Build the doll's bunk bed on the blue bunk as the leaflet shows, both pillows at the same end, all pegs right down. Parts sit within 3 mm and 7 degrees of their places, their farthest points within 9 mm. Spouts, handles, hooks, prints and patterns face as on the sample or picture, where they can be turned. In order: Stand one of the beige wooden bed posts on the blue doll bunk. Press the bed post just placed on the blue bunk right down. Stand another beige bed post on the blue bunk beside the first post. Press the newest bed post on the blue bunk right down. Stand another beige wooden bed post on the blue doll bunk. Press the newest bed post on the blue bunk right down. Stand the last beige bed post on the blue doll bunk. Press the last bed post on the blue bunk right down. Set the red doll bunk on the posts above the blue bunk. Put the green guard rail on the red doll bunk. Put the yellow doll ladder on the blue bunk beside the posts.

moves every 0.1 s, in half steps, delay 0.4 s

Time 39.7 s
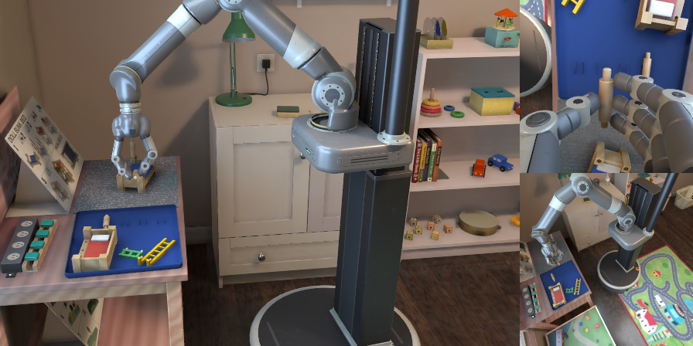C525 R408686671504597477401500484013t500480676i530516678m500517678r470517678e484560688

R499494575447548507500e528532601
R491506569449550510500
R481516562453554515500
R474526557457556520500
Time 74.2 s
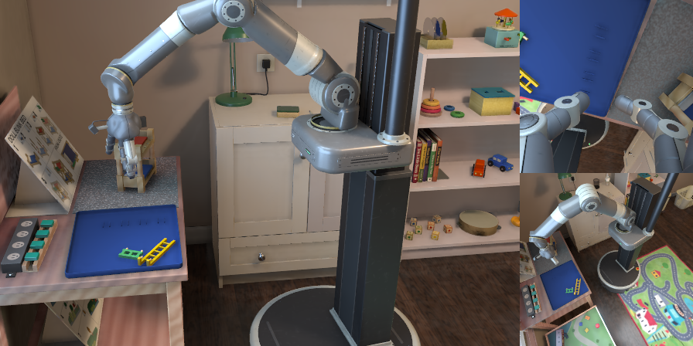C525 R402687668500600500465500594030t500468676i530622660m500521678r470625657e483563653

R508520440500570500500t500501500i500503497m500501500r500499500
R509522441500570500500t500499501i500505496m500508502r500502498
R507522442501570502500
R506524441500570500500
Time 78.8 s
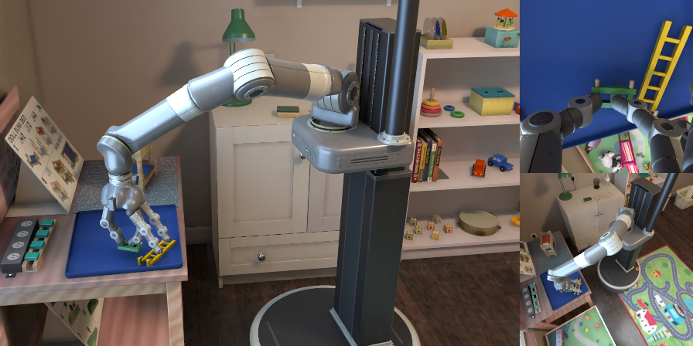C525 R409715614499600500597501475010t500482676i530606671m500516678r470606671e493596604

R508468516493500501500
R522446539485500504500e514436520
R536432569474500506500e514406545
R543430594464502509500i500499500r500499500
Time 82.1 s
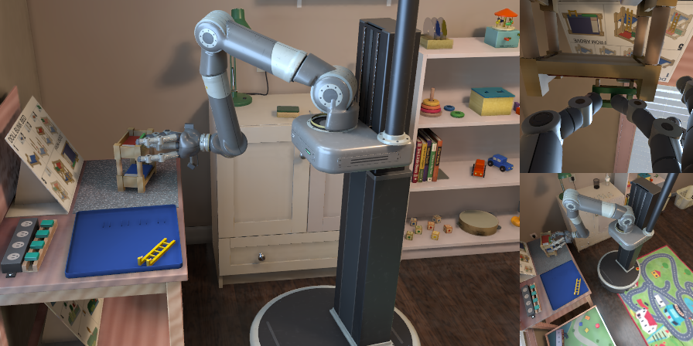C525 R410688727401500512488500401010t500482676i530595676m500516678r470595677e468591701

R500512500
hold
hold
hold
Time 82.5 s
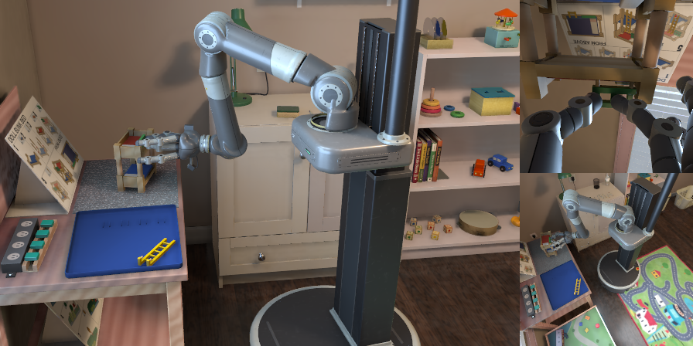C525 R409689727401500512488500401010t500482676i530595676m500516678r470595677e467592701

Rt500506498i500503499m500491497r500503498
R502500499t500502498i500514493m500496498r500514492
R504500499t500498499i500519489m500502499r500517491
R506500498t500496500i500521487m500503500r500522486
R510500500t500496500i500518487m500504500r500518487
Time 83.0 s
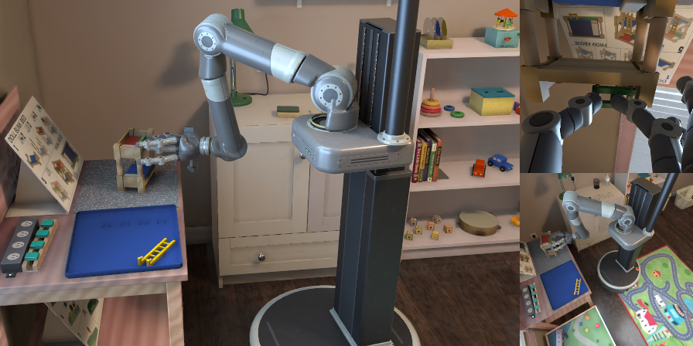C525 R409690727401500512488500401010t500482676i530595676m500516678r470595677e467593702

R514496499t500497500i500513490r500513489
R512484498500498490500t500499500
R506470498498498478500r500504497e532420489
R500462500496500470500e542396466
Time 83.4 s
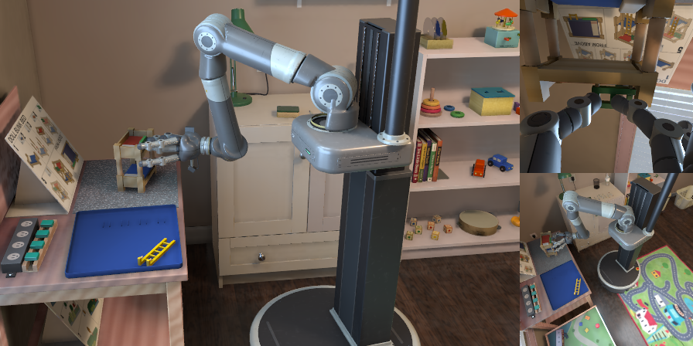C525 R410690727401500512488500401012t500481676i530612667m500517678r470611668e467593702

R490460498496500467500e548390445
R474464493495500465500e551400433
R464472488495500465500e550416431
R468484490498500476500e535448454
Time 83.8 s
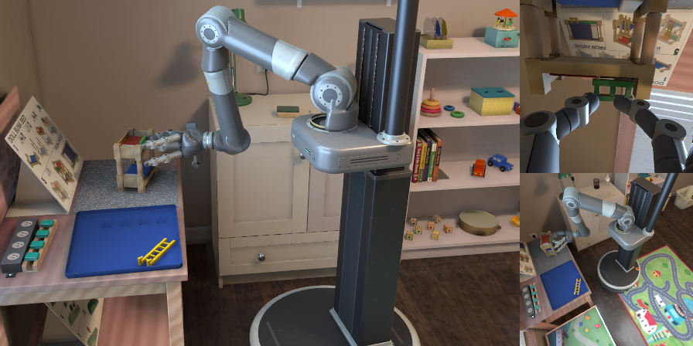C525 R412687726401508511489500401018t500478676i530624657m500520678r470624657e470585701

R479498496500502487500
hold
R497502500499500498500
hold
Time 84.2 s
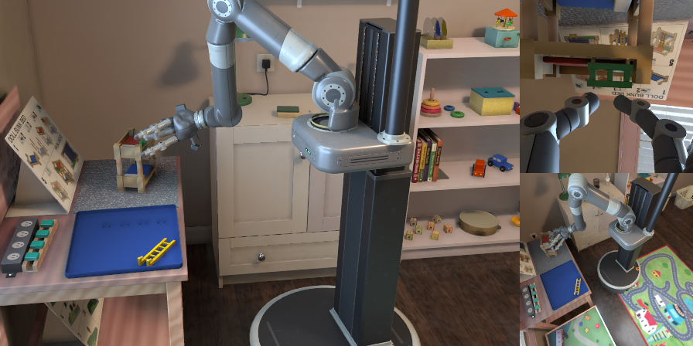C525 R407680725406532510489500401018t500479676i530624657m500520678r470625657e480564687

R500500500
hold
R502502499
R503506500
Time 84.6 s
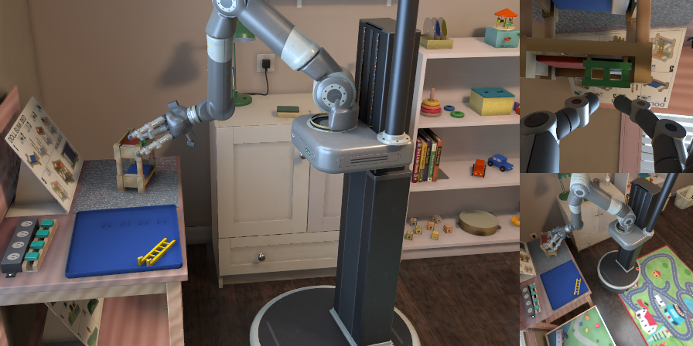C525 R405680724408537511488500401018t500479676i530624657m500520678r470625657e482562685

R504512502502498499500
R504518502
R503522500
R499526498
R497526500
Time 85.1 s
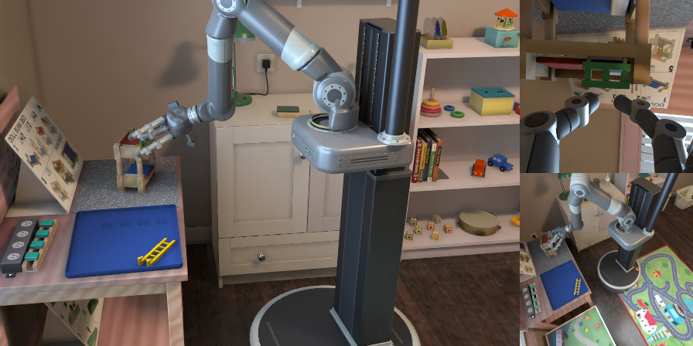C525 R405680724408537511488500401018t500479676i530624657m500520678r470625657e482562685

R499526498
hold
hold
R502498499t500497501m500501501
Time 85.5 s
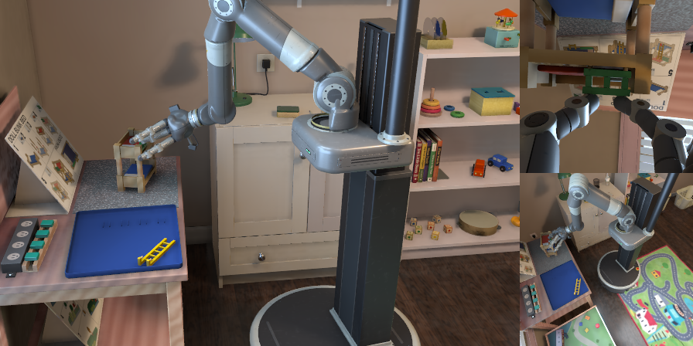C525 R405683725407537510489500401017t500479676i530624657m500519678r470625657e479565686

R503478497
R513466497500506503500
R529462494503514510500t500499500
R536464491508528522500
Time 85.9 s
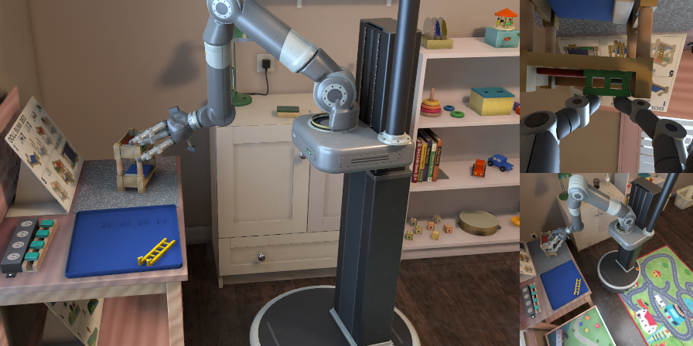C525 R405684725407536511489501401017t500479676i530624657m500520678r470625657e478567686

R538466490511538532500m500500499
R528478493511534527500
R514492499508524519500
R507498499505518516500
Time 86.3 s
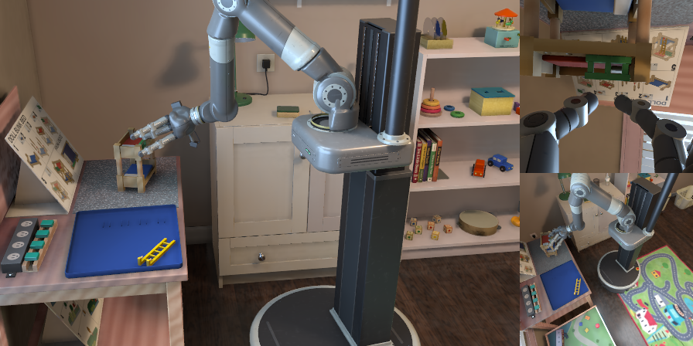C525 R408678724407534515484501401020t500477676i530624657m500521679r470625657e483561684

R505502496506516513500e482526522
R503500495506516513500e491518574
R506498501506518513500e491522574
R504498499507518515500e485532551
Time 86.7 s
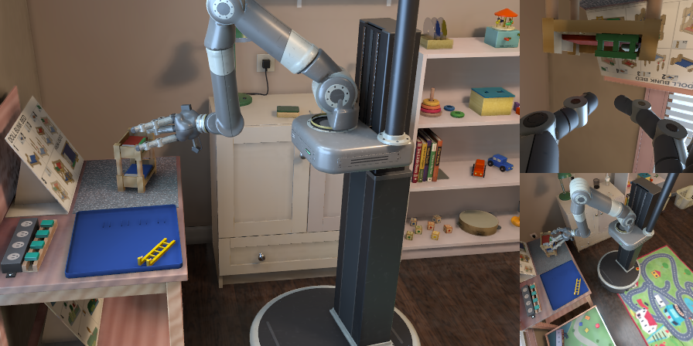C525 R414673723409515538462503408020t500477676i530624657m500520678r470625657e478566675

R503502495507518518500e477544535
R503504497504514515500e478540520
R501502502502508506500
R500500500501502502500
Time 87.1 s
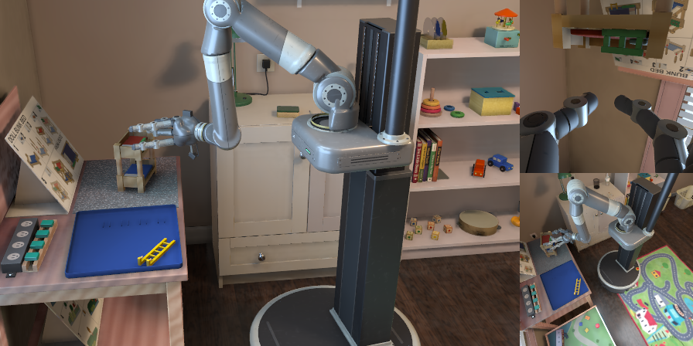C525 R415673723413506549451502413020t500477676i530624657m500521678r470625657e475571685

hold
hold
R502492493500486500500e506492511
R505486483500470500500e513484523
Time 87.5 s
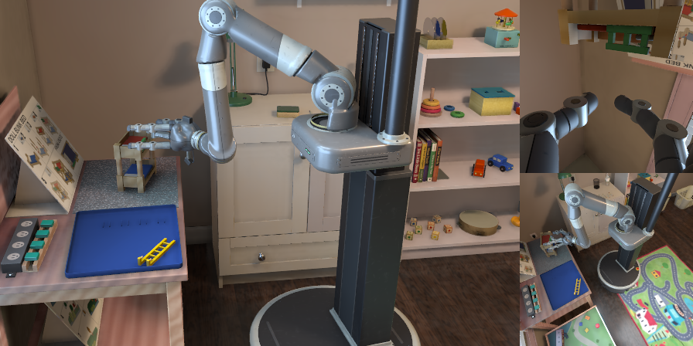C525 R416673723420496559441500420020t500477676i530624657m500521678r470625657e472577690

R507486477499456498500e515482519
R508492468499446496500
R508498462499440493500
R508502460500438490500e504490486
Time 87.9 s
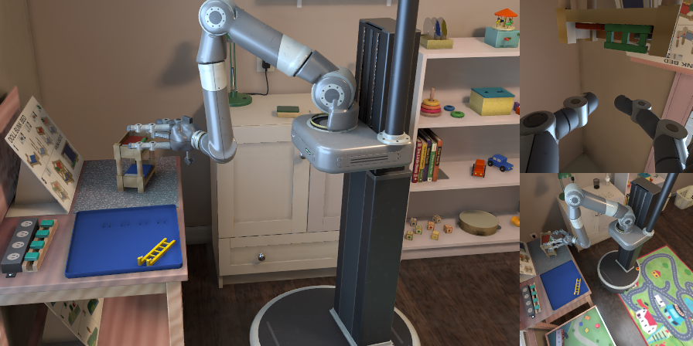C525 R416672722417495556444500417020t500477676i530624657m500521678r470625657e472577691

R509506457499436486500e500492474
R505508449500432482500e502492483
R507508448504432479500e509486495
R506512447508432478500e510482497
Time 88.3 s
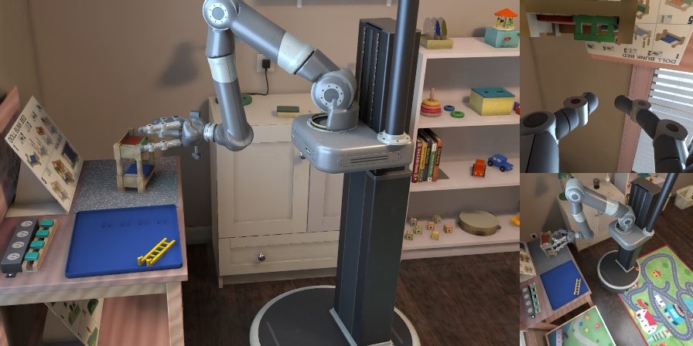C525 R417670715402498522478500402020t500477676i530625657m500521678r470625657e475573694

R506514441513432474500
R505516434517434473500
R504518429521438475500
R504520422527440473500
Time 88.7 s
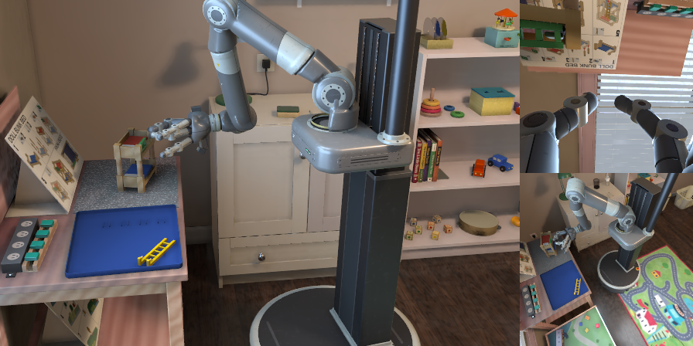C525 R419672703404511473527500404020t500477676i530625657m500521678r470625657e476571690

R506524412533446473500
R507526404537456475500
R507526401541466477500
R507526407539480481500
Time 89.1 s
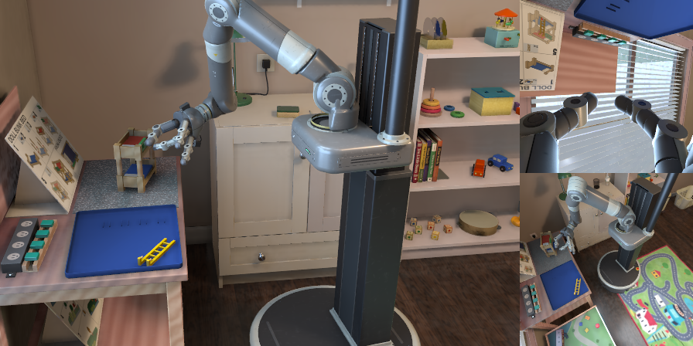C525 R420676688432532434569501428020t500477676i530625657m500521678r470625657e477568685

R509526416536490484500
R508526418536496484500
R508530421536498484500e551502382
R508532418536500487500
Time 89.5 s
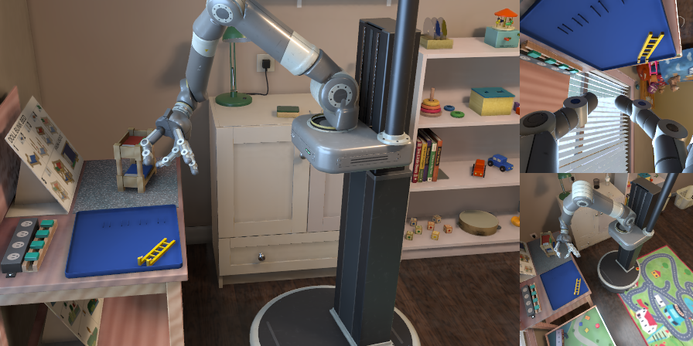C525 R423682667465561429590501456020t500477676i530625657m500521678r470625657e480564664

R508534418536500487500
R509538413539502484500
R510546407541502484500
R509558403543500483500
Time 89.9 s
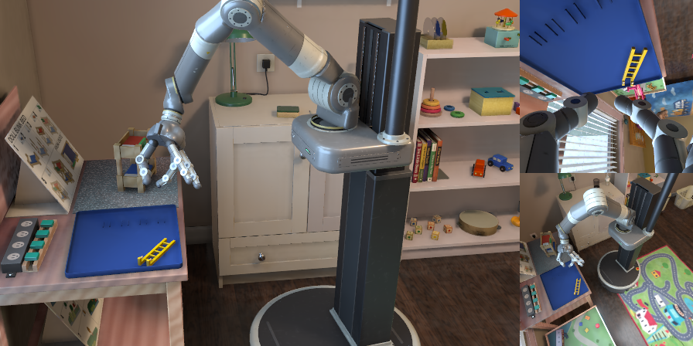C525 R425689650478582447592500461020t500477676i530625657m500521678r470625657e490562639

R510576404543500483500
R508582418537500485500
R506570447524502491500
R504546476512502496500
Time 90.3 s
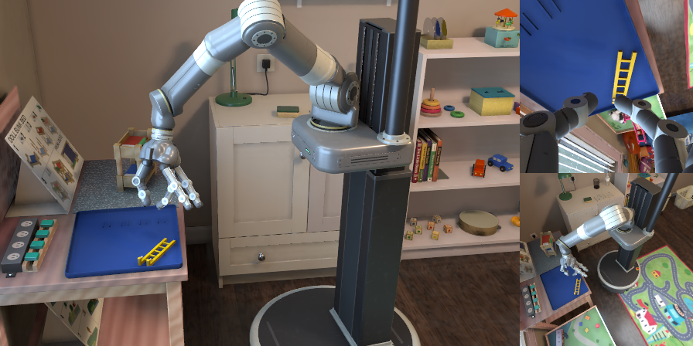C525 R426698631488595472592500461020t500477676i530625657m500521678r470625657e502569614

R502520496
R502504499
hold
hold
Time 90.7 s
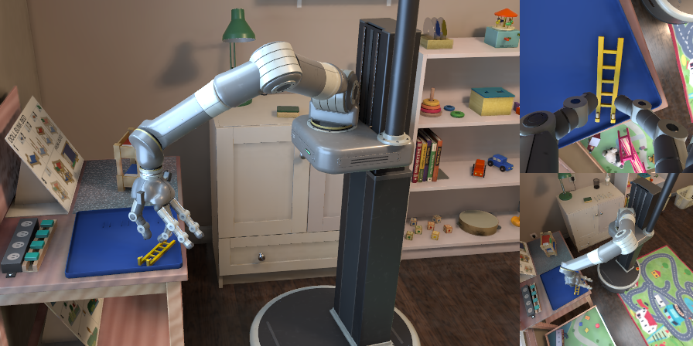C525 R428714614499600499592500461020t500477676i530625657m500521678r470625657e509591595

R500514500
R502528499
R500526500
R500516500498500501500
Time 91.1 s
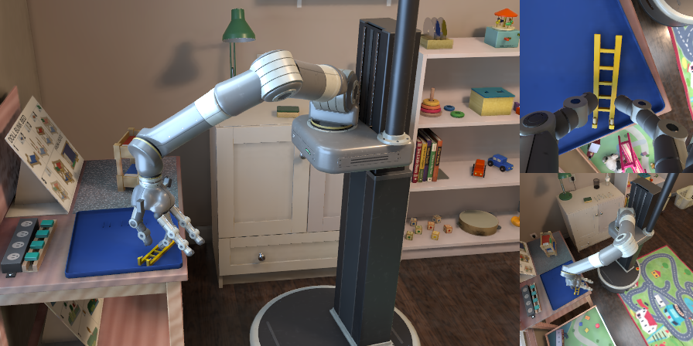C525 R429717614500600500592501461020t500477676i530625657m500521678r470625657e509594594

hold
hold
hold
hold
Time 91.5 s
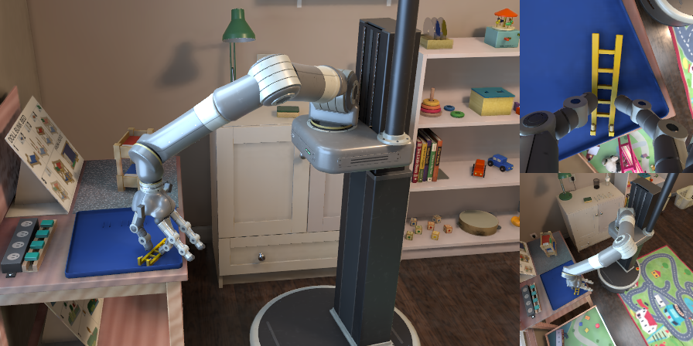C525 R429721614500600500592500461020t500477676i530625657m500521678r470625657e508596593

Rt500505500m500497501
Rt500506500m500496501
Rm500495500
Rt500506500m500494500
Rt500501500m500494500
Rt500503499m500496499
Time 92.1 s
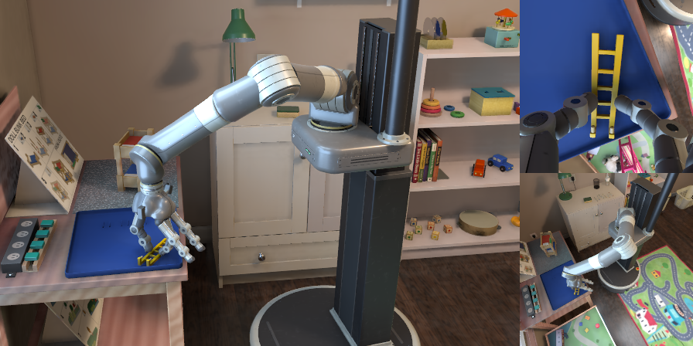C525 R429722614499600500592501461020t500477676i530625657m500520678r470625657e508597593

R500502500t500505497i500496504m500492496r500497502
Rt500507497i500493506m500490495r500492507
R500500500i500493506r500492507
R500494500i500492506r500492506
R500484500i500492506r500492506
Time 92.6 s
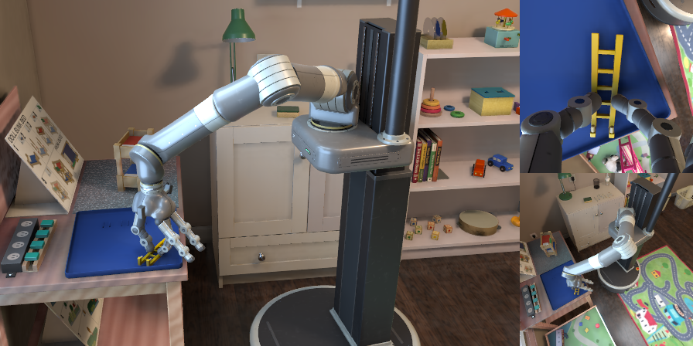C525 R429722614499600500592501461012t500481677i530625657m500516679r470625657e508596593

R500468500i500492506r500492506
R500460500i500492505r500492505
R500474500i500492505r500492505
Ri500493504r500496502
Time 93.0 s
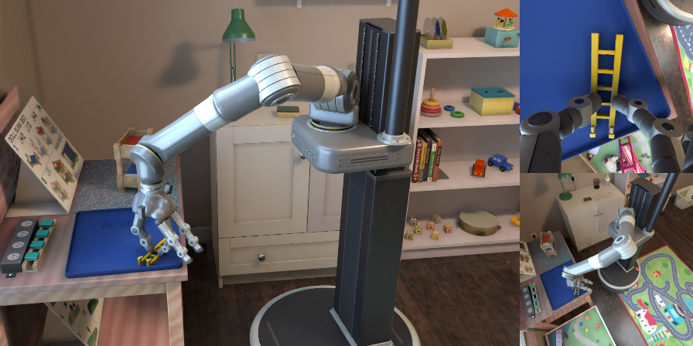C525 R429721614499600500592501461012t500481676i530617663m500517679r470617664e508596593

Ri500492504r500495503
Ri500493504r500495503
hold
R501498504499492498500i500495502
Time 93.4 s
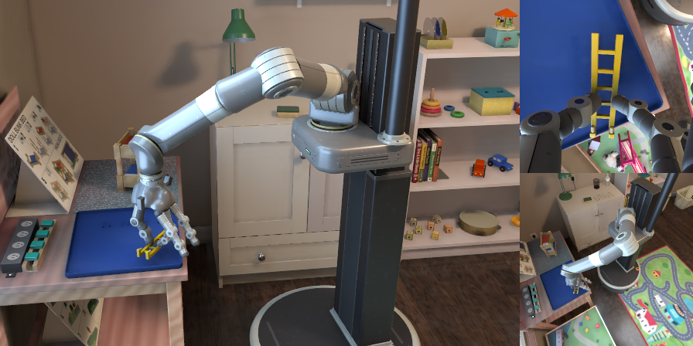C525 R429715614499600500592501461012t500481676i530607670m500517679r470607671e510592594

R502498509499480498500
R503498516499464498500
R506498521497448497500i500498501r500499500
R506496526495438497500
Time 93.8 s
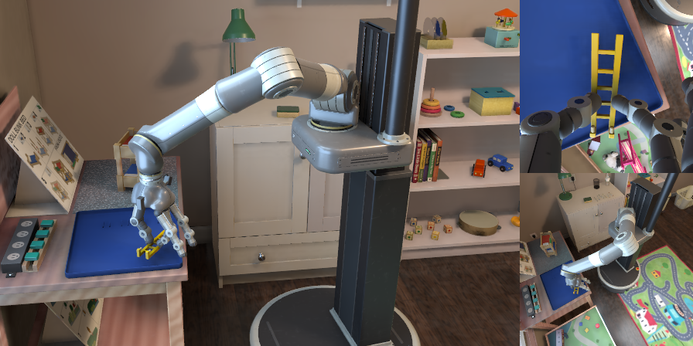C525 R429715614499600500592501461012t500481676i530600674m500517679r470602674e510592594

R506498529495434497500
R506498529496430495500r500497501e472474536
R507500528496430495500
R507500528496430495500r500496501
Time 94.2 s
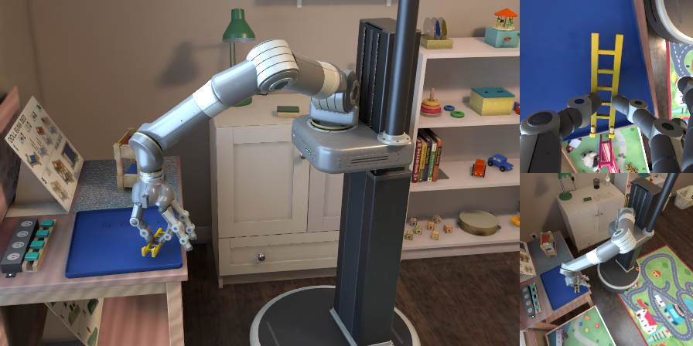C525 R429715617501600498599499487012t500481676i530596676m500517679r470600674e506588598

R506500529495430497500
R507500528495430497500
R507500528496432495500
R506500526496432495500
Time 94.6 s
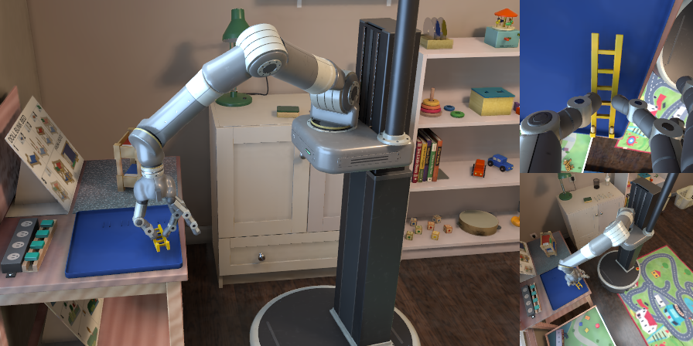C525 R431714623505600497592496539012t500481676i530595676m500517679r470597675e500581607

R506502526495432497500
R507502528496430498500
R507504528497432497500
R506508523497440497500
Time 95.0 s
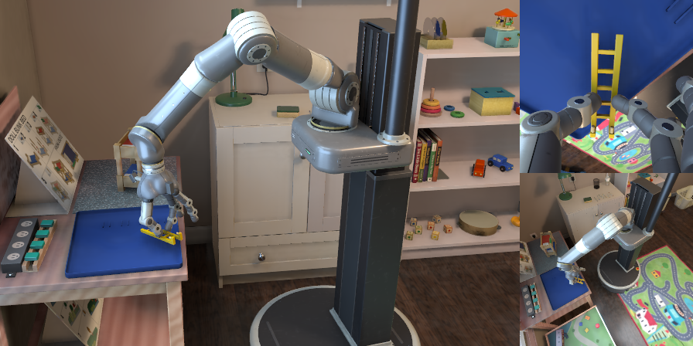C525 R433714629510599497559496581012t500481676i530595676m500517679r470595676e494576615

R504512520497452497500
R503514513497470497500
R502514506499484498500
R501512502
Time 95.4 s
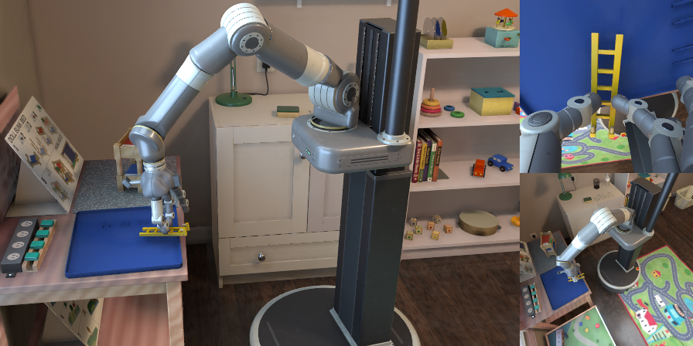C525 R434715635513599500510498599012t500481676i530595676m500517679r470595676e490573623

R500508500
hold
R500500500500500500500
hold
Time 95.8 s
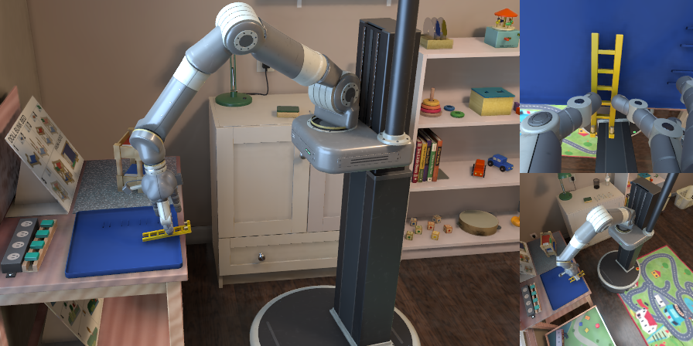C525 R435718638514599502484500599012t500481676i530595676m500517679r470595676e487574626

hold
Rt500505498i500503498m500492497r500502499
Rt500497499i500514492m500502498r500514493
Rt500487499i500517491m500512499r500519490
Rt500484500i500523486m500516500r500523486
Rt500486500i500519487r500518487
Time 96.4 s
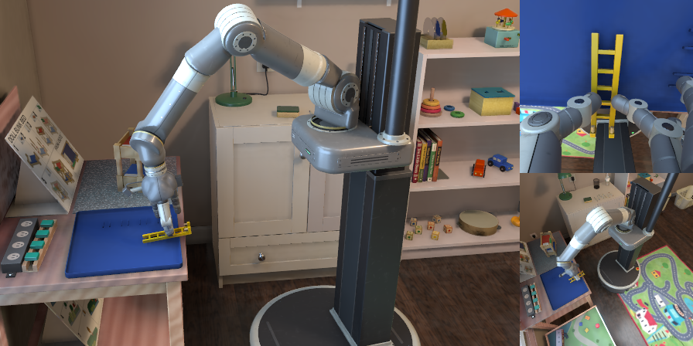C525 R435719638514599502483500599012t500481676i530595676m500517679r470595676e487574626

Ri500513490r500512490
hold
hold
R502508499501500502500r500501499
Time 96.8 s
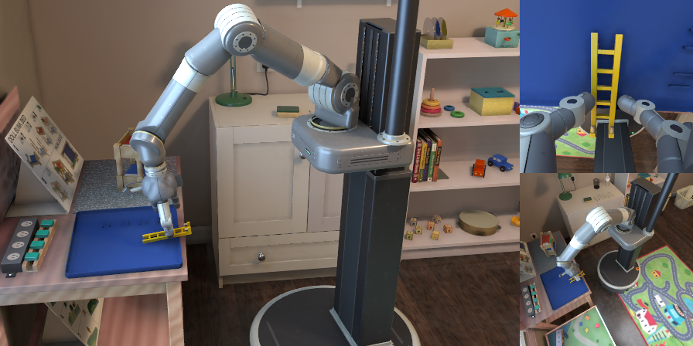C525 R435719638514599502483500599034t500471676i530615665m500528678r470616664e487574626

R504524499505500503500
R506528498507500502500
hold
R498502501
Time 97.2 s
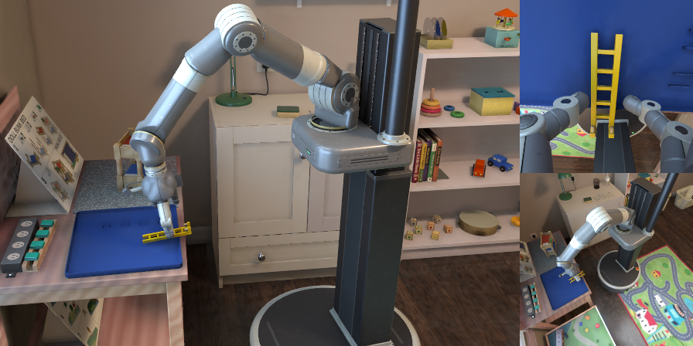C525 R435719638514599502483500599044t500465676i530624658m500532678r470624657e487574626

hold
hold
Rt500504500m500495500
hold
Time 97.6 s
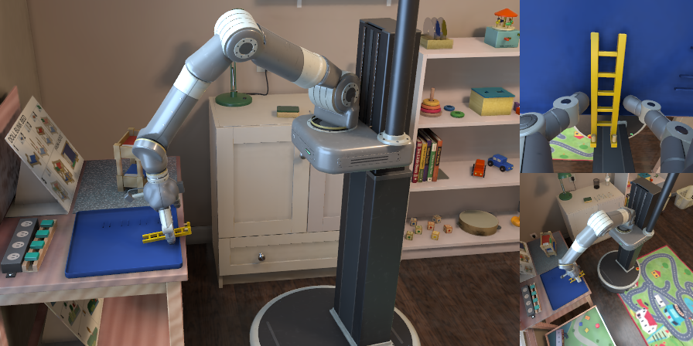C525 R436723638513599505483497599043t500465676i530624657m500532678r470625657e487577623

Rt500504500m500495500
Rt500504500m500495500
Rt500504500m500495500
Rt500504500m500495500
Rt500501500m500497499r500499501
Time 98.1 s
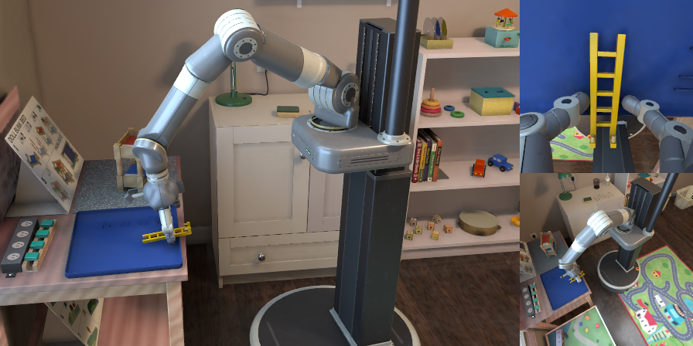C525 R435723638513599505483497599039t500467676i530624657m500529678r470625657e487577623

Ri500497502m500497498r500496504
R500498500t500501499i500496503r500494505
R500490500t500503500i500496504m500496499r500493506
R500474500t500503499i500493506r500494505
R500452500i500493505r500494504
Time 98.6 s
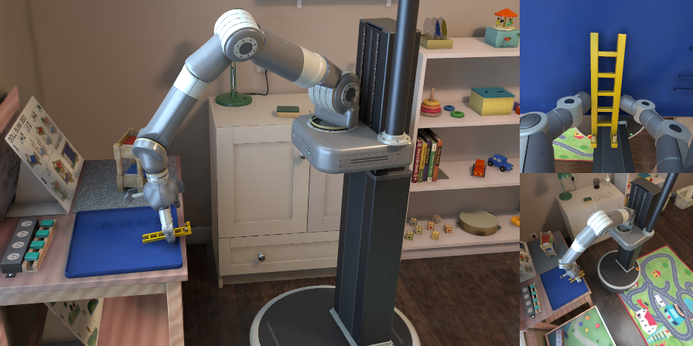C525 R435723638513599505483497599033t500469676i530624657m500526679r470624657e487577623

R500454500i500496503
R502478499
Ri500499501r500499501
hold
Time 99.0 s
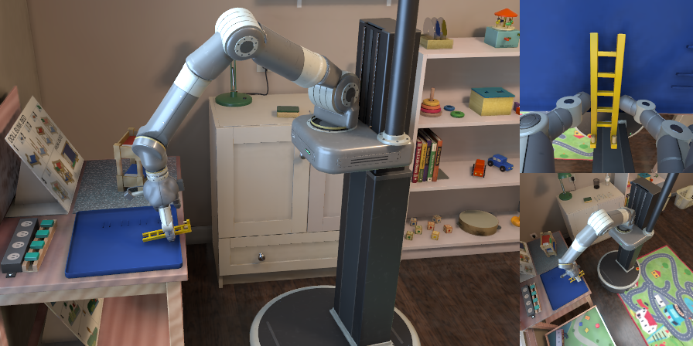C525 R435721638513599506483497599033t500469676i530620661m500525678r470618663e488575623

hold
R500490513
R501480530500502500500
R502468560500506503500
